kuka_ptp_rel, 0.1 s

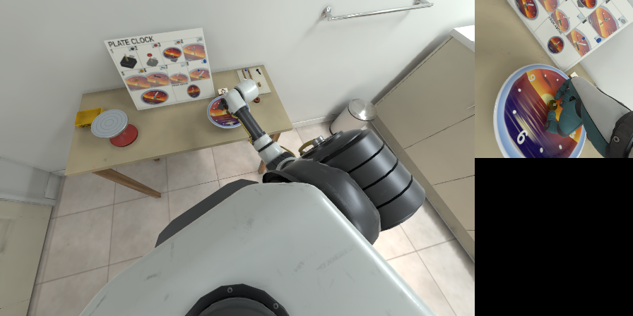R joints 12 15 97 15 -72 1, 508 -316 884, 0 0 -100, 100 2 0, 15, tips 17 26 106, 17 68 108, 6 43 74, -10 40 66, -21 39 59. Torso joints 424. Base. Head -35 65. Camera 43 -39 1505, 34 -24 -91, -57 -82 0

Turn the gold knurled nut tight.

GRIP(11.5)
SET_thumb({thumb_x -0.2, thumb_y 4.9, thumb_z 0.1})
SET_index({index_x 0.2, index_y -5.3, index_z 0.1})
